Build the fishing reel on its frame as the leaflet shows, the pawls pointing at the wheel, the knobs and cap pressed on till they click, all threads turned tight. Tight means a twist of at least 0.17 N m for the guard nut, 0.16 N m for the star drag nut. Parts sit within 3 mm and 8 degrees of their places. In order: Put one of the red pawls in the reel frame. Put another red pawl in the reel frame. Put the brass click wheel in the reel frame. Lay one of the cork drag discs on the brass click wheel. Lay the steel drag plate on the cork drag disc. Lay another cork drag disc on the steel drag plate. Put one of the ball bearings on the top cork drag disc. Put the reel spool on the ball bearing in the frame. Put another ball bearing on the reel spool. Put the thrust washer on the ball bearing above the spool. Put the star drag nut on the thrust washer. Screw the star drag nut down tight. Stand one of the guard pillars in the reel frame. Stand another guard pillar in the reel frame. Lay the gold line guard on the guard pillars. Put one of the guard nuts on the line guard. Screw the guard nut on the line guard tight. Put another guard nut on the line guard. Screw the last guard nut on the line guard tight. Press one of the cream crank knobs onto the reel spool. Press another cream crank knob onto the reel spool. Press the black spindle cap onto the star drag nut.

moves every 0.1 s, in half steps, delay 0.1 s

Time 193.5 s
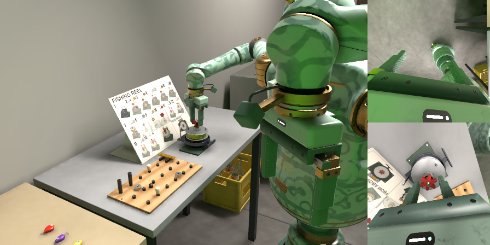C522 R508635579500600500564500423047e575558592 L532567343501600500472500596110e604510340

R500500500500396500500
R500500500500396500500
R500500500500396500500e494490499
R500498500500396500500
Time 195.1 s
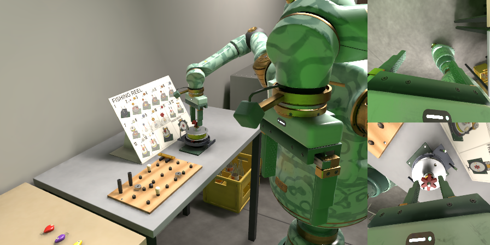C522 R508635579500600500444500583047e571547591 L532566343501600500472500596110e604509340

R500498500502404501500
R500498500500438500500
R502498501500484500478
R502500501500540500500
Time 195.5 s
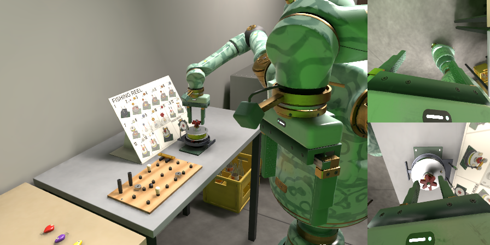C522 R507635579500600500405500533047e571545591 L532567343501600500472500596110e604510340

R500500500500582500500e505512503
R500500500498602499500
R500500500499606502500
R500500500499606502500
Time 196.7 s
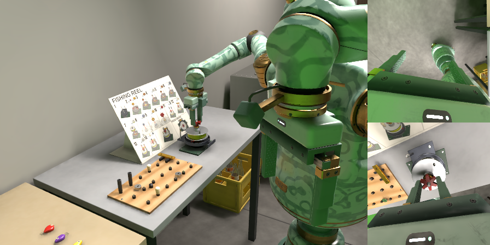C522 R508635579501600501571499571037e573551592 L532567343501600500472500596110e604510340

R501502498498608503500
R501502498498606503500e509516501
R501502498499602502500
R501502498499584502500
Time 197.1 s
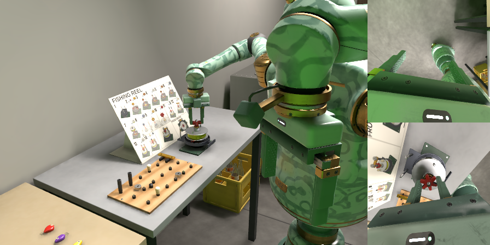C522 R508635579501600500600499501037e574554592 L532567343501600500472500596110e604510340

R501502498499562502500
R501502498499550502500
R501502498501548503500e507512500
R501502498501550503500
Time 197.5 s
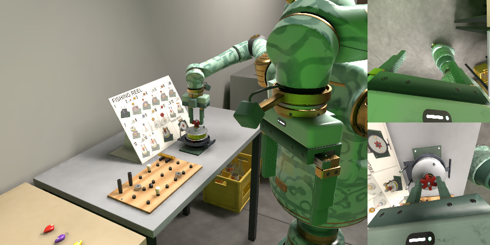C522 R508635579501600500588499453037e574556592 L532567343501600500472500596110e604509340

R501502498499546502500
R500502500500532500500
R502500501500516500500
hold
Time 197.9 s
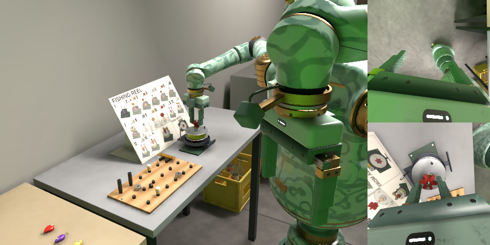C522 R507635579500600500572500431039e575557592 L532567343501600500472500596110e604510340

hold
hold
R502500501500506500510
R502500501500506500508
hold
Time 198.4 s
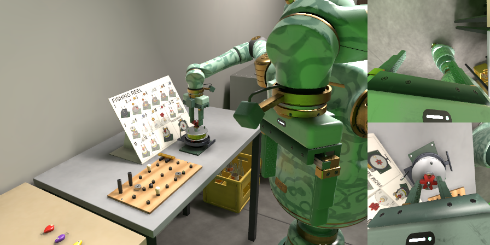C522 R507635579500600500571500430047e575557592 L532567343501600500472500596110e604510340

hold
hold
hold
hold
R501480498
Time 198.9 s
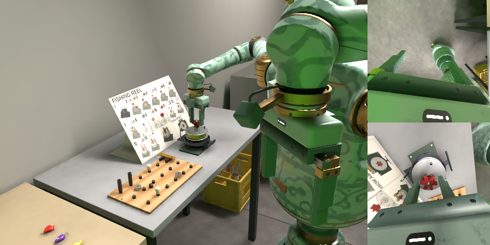C522 R508635579500600500570500428047e575557592 L532567343501600500472500596110e604510340

R497460493
R479456473500496500500
R455466447500492500475
R437486426500490500500
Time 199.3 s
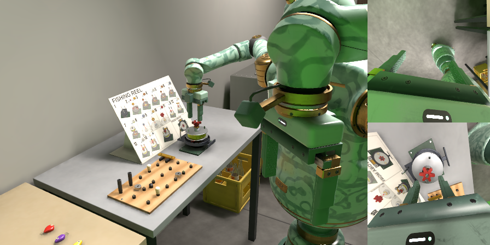C522 R505628575500600500571500430047e575556592 L533566343501600500472500596110e604510340

R432506416499488497500
R431516413498488499500
R430518415500488500500
R430516415500488500500
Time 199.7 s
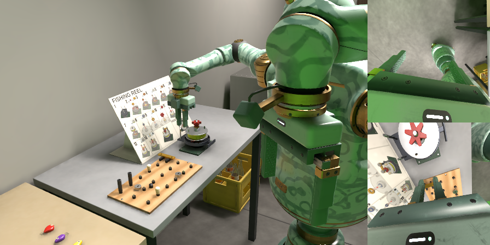C522 R490630557501600500577499436022e556559591 L532567343501600500472500596110e604510340

R430518415500488500500
R429518412499488502500
R429516412499488502500e403522448
R430516415500488500500e407516441
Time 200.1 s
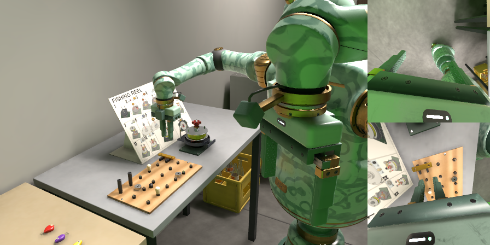C522 R475633539501600500582499443022e534566584 L532567343501600500472500596110e604510340

R429516417499488502500e411516434
R430518415499488502500e421516433
R430516415499488502500
R429516417502488501500
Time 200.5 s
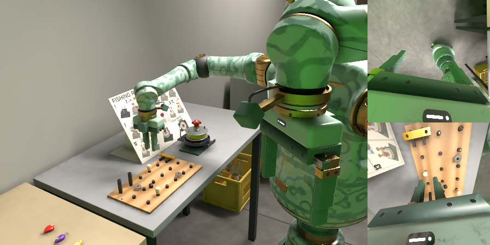C522 R461637521502600500587499450022e515569571 L532567343501600500472500596110e604510340

R429518417500488500500
R437522424499490502500
R446524434499492502500
R467528461501494503500
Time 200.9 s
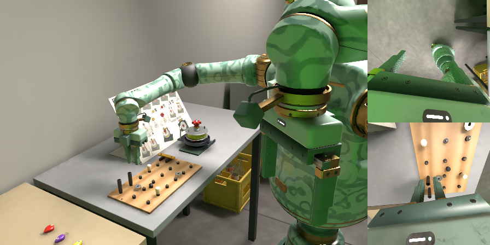C522 R447642504502600500590498457022e501573552 L532567343501600500472500596110e604510340

R487528487
R498518503
hold
hold
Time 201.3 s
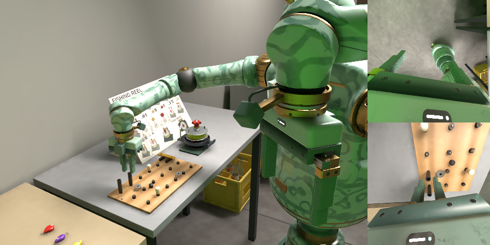C522 R444646500501600501591499459022e498576544 L532567343501600500472500596110e604510340

hold
hold
hold
R502510501497500501500
R502520501
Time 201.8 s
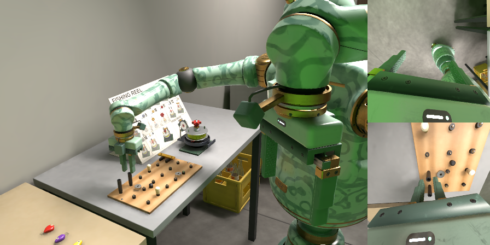C522 R444646500501600500591499459022e498576545 L532567343501600500472500596110e604510340

R501526503
R500526500
R500522500
R500514500
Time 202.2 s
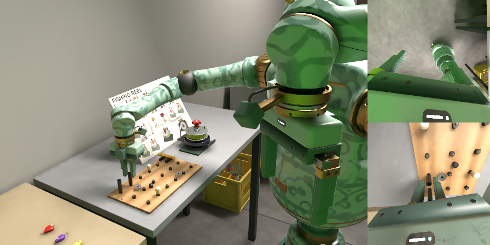C522 R444652500501600499591499459022e499579544 L532567343501600500472500596110e604510340

hold
hold
R500500500500502500486
hold
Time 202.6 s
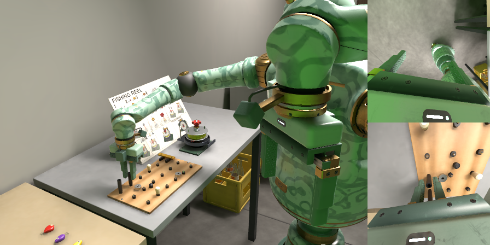C522 R444653501501600499591499459022e499580544 L532567343501600500472500596110e604510340

R503500499500500500500
hold
hold
hold
R500488500
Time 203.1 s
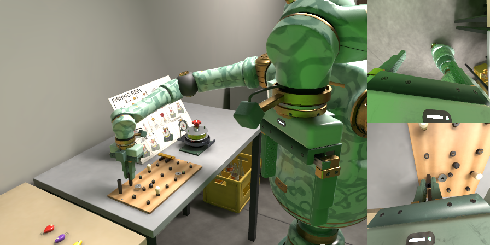C522 R444653500501600499591499459013e499580544 L532567343501600500472500596110e604510340

R501478506
R513472524
R529472548500498500500
R541474572
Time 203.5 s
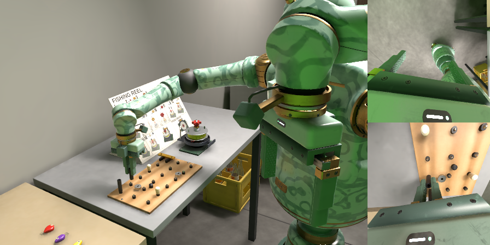C522 R446649504501600500591499459013e500578547 L532567343501600500472500596110e604510340

R547476585500496500500
R551476590
R552476588499496497500
R552476588499496497500
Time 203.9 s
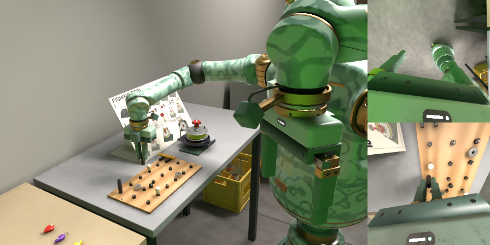C522 R455644521500600499592500461013e509574564 L532567343501600500472500596110e604510340

R552478591500496500500
R552478591
R552478591501496498500
R551476590
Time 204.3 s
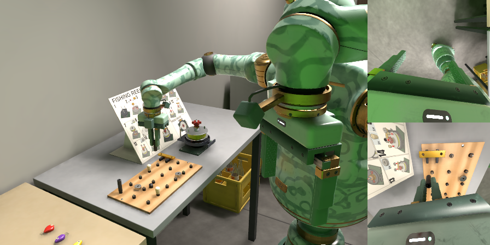C522 R466639540500600499593500463013e524569578 L532567343501600500472500596110e604510340

R551476590500496500500
R551476590
R551478590500498500500
R551478590501496498500
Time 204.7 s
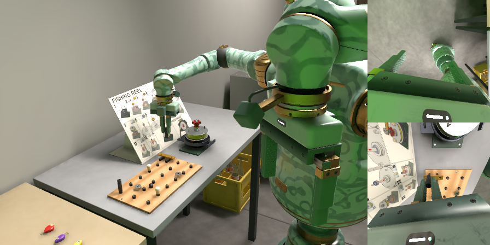C522 R476634559500600499594500465013e540564587 L532567343501600500472500596110e604510340

R549478589
R547480580501498498500
R541482572500498500500e556494511
R526490549500498500500e536498506
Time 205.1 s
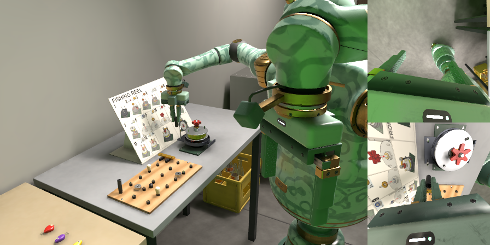C522 R487630577501600499595499468013e554559591 L532567343501600500472500596110e604510340

R516500528
hold
hold
hold
